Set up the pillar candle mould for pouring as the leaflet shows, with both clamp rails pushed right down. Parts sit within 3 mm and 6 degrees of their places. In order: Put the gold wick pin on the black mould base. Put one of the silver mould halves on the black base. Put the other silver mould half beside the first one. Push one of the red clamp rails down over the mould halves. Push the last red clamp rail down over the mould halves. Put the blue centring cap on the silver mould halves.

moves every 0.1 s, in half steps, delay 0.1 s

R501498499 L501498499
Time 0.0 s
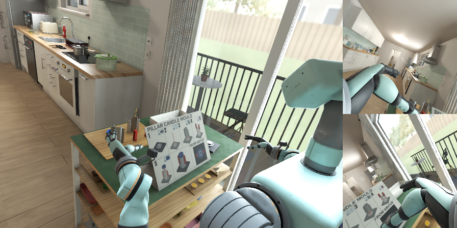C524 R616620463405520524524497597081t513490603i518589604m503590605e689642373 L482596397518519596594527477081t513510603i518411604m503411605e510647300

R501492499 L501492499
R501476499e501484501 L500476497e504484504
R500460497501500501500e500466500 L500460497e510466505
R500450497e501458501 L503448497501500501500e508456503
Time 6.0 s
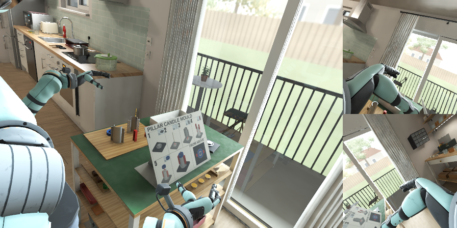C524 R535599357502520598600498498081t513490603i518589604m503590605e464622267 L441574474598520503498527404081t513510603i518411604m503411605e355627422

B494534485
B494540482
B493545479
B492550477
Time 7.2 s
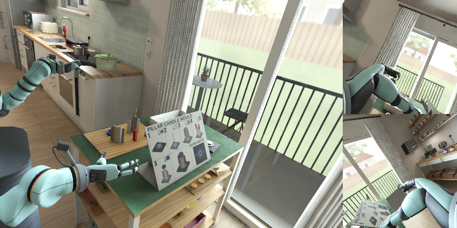C524 R478599377523520595597497477081t513490603i518589604m503590605e393622301 L411574511596519482477527406081t513510603i518411604m503411605e319627476

B490571468
B489570469
B489568469
B490566470
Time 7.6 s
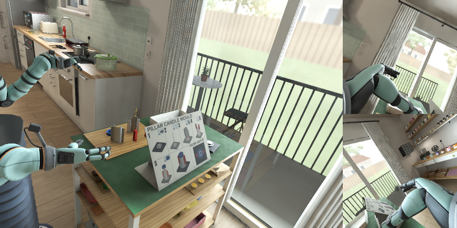C524 R455599389533520592594497467081t513490603i518589604m503590605e364622322 L402574529594519473468527409081t513510603i518411604m503411605e306627502

B491563472
B491560473
B492556475
B492551477
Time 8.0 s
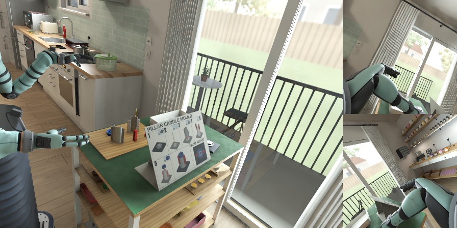C524 R436599402540521589591497459081t513490603i518589604m503590605e338622343 L395574546592519464460527412081t513510603i518411604m503411605e297627528

B493546480
B494540482
B494535484
B495528487
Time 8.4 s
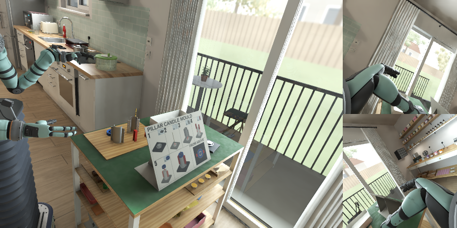C524 R423598411546521586589497454081t513490603i518589604m503590605e321622359 L391574558589519459455527415081t513510603i518411604m503411605e292627547

B497521491
B498515494
B498509496
B499504497
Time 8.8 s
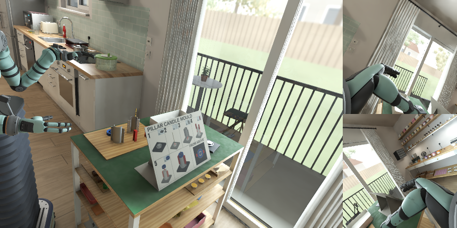C524 R418599416548521585587497452081t513490603i518589604m503590605e314622368 L390574563588519457453527416081t513510603i518411604m503411605e290627556

B499504493
B497509485
B496515477
B495520468
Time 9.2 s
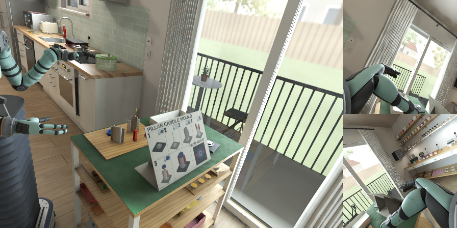C524 R415599413551520584586498449081t513490603i518589604m503590605e309622370 L392574561587520454450527418081t513510603i518411604m503411605e291627559

B493526460
B491531453
B491535446
B491539440
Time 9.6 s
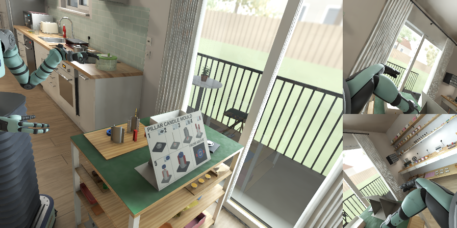C524 R401599411561520576578497438081t513490603i518589604m503590605e292622380 L397574561580519443440527425081t513510603i518411604m503411605e296626570

B490543434
B489546429
B488548425
B488550423
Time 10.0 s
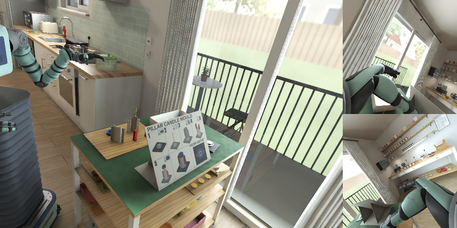C524 R378599409576520562564497423081t513490603i518589604m503590605e267622400 L405574557566519428426527439081t513510603i518411604m503411605e308627586

B488552420
B488553419
B488554419
B488554419
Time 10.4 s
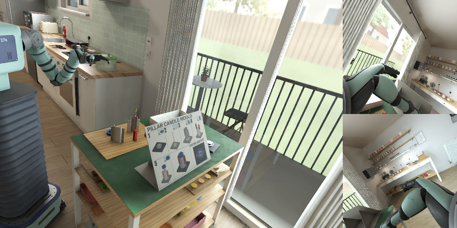C524 R351599414588520542543497410081t513490603i518589604m503590605e241622432 L413574550547519414413527459081t513510603i518411604m503411605e326627602

B488552420
B488550423
B489548426
B489546430
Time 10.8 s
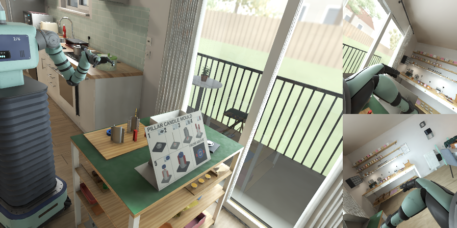C524 R327599425596520520521497402081t513490603i518589604m503590605e224622469 L420574543525519405406527480081t513510603i518411604m503411605e347627613

B490542435
B491538441
B491534448
B492530454
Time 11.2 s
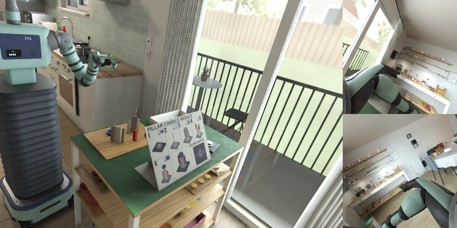C524 R310599438598521501501497400081t513490603i518589604m503590605e217622501 L424574535506519402404527499081t513510603i518411604m503411605e367627618

B494525461
B495520469
B496514478
B497509487
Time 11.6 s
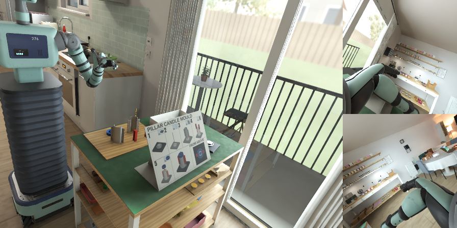C524 R302599446597521490490497401081t513490603i518589604m503590605e217622522 L426574531495519402404527510081t513510603i518411604m503411605e379627619

B498504494
B498504495
B495509490
B491517482
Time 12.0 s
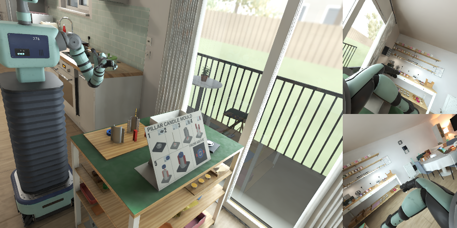C524 R300599448597520488488498401081t513490603i518589604m503590605e217622527 L425574529493519402404527512081t513510603i518411604m503411605e382627620

B488524474
B484531466
B481537459
B479543452
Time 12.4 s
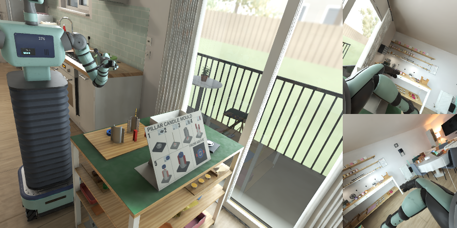C524 R294599461596521479479497402081t513490603i518589604m503590605e218622544 L427574531484519403406527521081t513510603i518411604m503411605e390626624

B477548447
B475552443
B473556438
B471560435
